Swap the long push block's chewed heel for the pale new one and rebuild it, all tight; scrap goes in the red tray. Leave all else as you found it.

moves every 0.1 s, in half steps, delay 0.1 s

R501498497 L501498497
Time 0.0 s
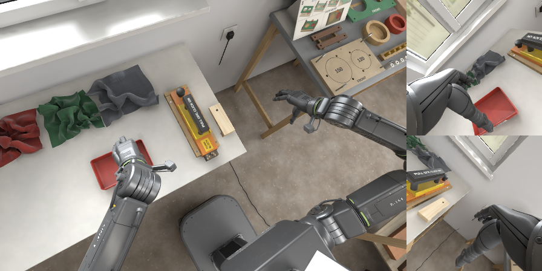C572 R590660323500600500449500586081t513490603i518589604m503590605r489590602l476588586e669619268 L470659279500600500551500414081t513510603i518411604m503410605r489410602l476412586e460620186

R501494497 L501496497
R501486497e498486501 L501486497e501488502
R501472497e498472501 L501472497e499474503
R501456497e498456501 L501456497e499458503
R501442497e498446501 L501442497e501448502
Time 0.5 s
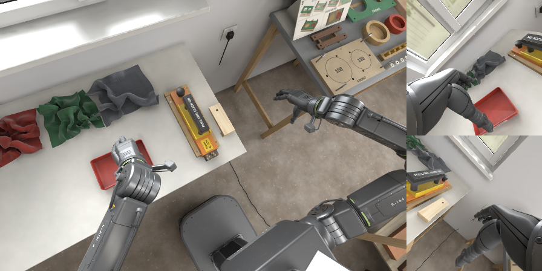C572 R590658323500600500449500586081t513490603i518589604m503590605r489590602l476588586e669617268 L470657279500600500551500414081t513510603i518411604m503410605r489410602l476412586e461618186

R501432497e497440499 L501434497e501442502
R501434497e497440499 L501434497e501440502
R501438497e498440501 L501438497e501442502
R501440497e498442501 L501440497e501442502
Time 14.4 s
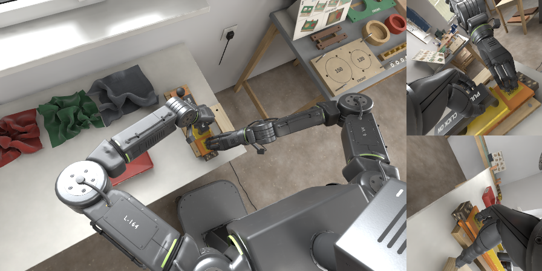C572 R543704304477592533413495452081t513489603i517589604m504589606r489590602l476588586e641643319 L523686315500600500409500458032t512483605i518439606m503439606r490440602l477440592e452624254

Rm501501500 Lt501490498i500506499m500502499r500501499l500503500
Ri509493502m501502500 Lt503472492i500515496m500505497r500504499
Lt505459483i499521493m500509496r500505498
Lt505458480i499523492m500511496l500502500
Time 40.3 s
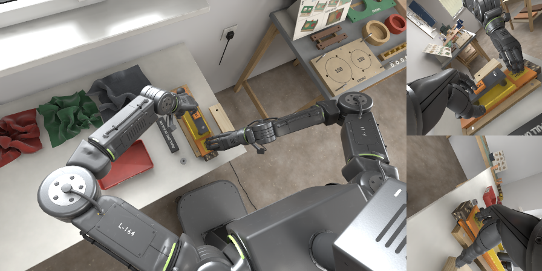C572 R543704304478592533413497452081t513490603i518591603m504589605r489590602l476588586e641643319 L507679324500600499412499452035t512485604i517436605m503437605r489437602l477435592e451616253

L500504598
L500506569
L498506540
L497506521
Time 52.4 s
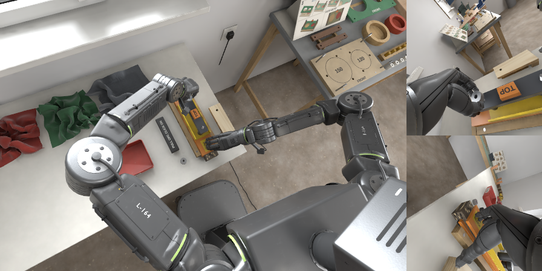C572 R543704304478592533412497452081t513490603i518591603m504589605r489590602l476588586e640643319 L509682339500600500430500428020t513477604i517444606m503445605r489445602l477443592e459610263

Lt500495499i500506498
Li500506499
hold
Li500506499m500500499
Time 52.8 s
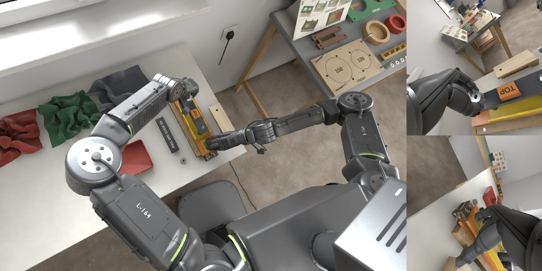C572 R543704304478592533412497452081t513490603i518591603m504589605r489590602l476588586e641643319 L509682339500600500430500428020t512477605i518444606m504445606r489445602l477443592e459610263

Li500505499m500502499r500503500l500503500
Ri505497501 Lt501491498m500503499r500506500l500507500
Lt502487497i499507498m500504499l500506500
Lt502485496i499508498m500504499
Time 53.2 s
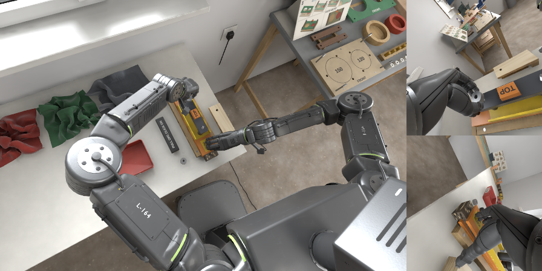C572 R543704304478592533412497452081t513490603i518591603m504589605r489590602l476588586e641643319 L509682339500600500430500428019t512477604i518444606m504446605r489449602l477448592e459610263

L499496498i499509497r500502500
L498484497m500504499
Ri506497501 L491470494t501491498i500507498m500503499
L475464483500506500500
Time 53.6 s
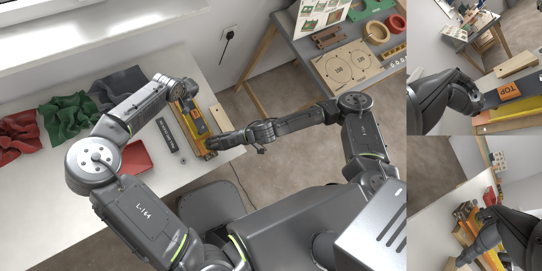C572 R543704304478592533413497452081t513490603i518591603m503589605r489590602l476588586e640643319 L509681339500600500430500428018t512476604i517444606m503446606r489452602l477450592e459610263

L451466470500510500500
L425480456500516500500t501490497
L405498447500520500500
L398522440500522500500t501489497i499508498e455536431
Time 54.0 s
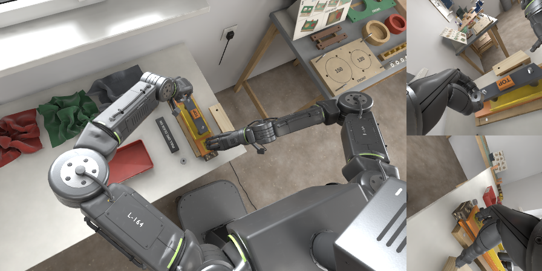C572 R543704304478592533413497452081t513490603i518591603m503590605r489590602l476588586e640643319 L501677335500600500426500432018t512476605i518444606m503446605r489452602l477450592e455609258

L397540441500522500500t501487497i499509498m500504499
Rm500500501 L403558444500522500500t502486496
L408570448500520500500t502487497
L414580449498520501500t501491498i500508498m500503499
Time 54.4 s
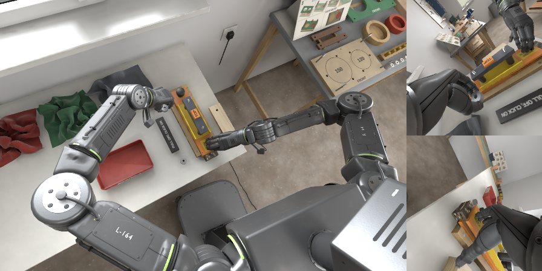C572 R543704304478592533413497452081t513490603i518591603m503590605r489590602l476588586e641643319 L486683326500600500419500441018t512476605i517444606m503446606r489452602l477450592e448616247

L418586451498518501500
L427594457498516501500t501490497e497550485
L439602466500512500500e504552495
Rm500500499 L457602475500508500500
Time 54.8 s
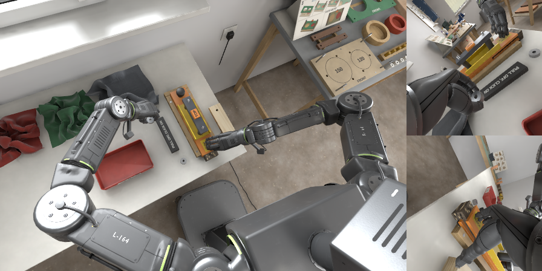C572 R543704304478592533413497452081t513490603i518591603m503590606r489590602l476588586e641643319 L473696319500600500414500450018t512476605i518444606m503446606r489452602l477450592e446624242

L475596483
L489580490t501488497
L497560495501502502500t501487496i499509497m501504499
L499536498t502486496i499510497
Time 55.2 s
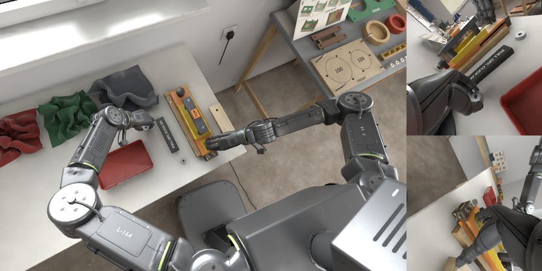C572 R543704304478592533413497452081t513490603i518591603m503589605r489590602l476588586e641643319 L469711317501600500412500452018t512476604i518444606m503446606r489452602l477450592e447632243

hold
Lt502490498i500507498m500503499
Lt501490497i500508498
Lt501488497
